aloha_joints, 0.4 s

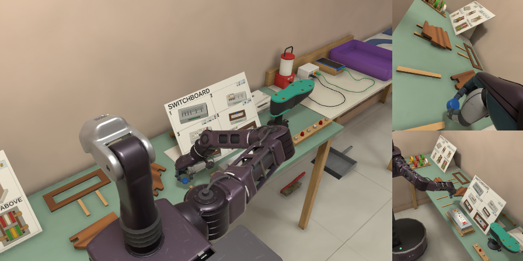R joints 85 84 -111 96 121 -39 -59, 420 -361 845, 0 0 -100, 64 77 0, 9, tips 13 24 104, 13 54 105, 6 38 53, -8 34 48, -18 34 44. Torso joints 640. Base. Camera -277 138 1713, 62 -50 -60, -64 -77 -2
[1.488, 1.459, -1.930, 1.670, 2.117, -0.682, -1.037, 0.11, 0.013, 0.024, 0.104, 0.013, 0.054, 0.105, 0.006, 0.038, 0.053, -0.008, 0.034, 0.048, -0.018, 0.034, 0.044, 0.640, 0.000, 0.000, 0.000]

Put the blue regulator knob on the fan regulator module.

[1.539, 1.696, -1.823, 1.705, 1.852, -0.694, -0.533, 0.00, 0.014, 0.034, 0.101, 0.015, 0.044, 0.102, 0.006, 0.038, 0.052, -0.008, 0.034, 0.048, -0.018, 0.035, 0.043, 0.640, 0.000, 0.000, 0.000]
